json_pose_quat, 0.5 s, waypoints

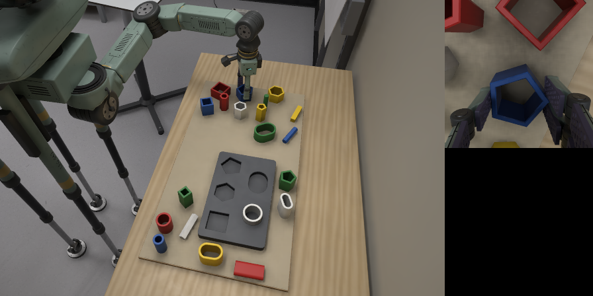R 655 256 50, 0 0 -100, -27 96 0, 54. Base. Camera 724 -617 820, -10 61 -79, 98 17 0
{"arm": {"position": [0.655, 0.256, 0.050], "rotation": [0.002, -0.138, 0.990, 0.001], "gripper": 0.054}, "base": [0.000, 0.000, 0.000]}

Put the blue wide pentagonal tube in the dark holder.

{"arm": {"position": [0.656, 0.217, 0.112], "gripper": 0.044}}
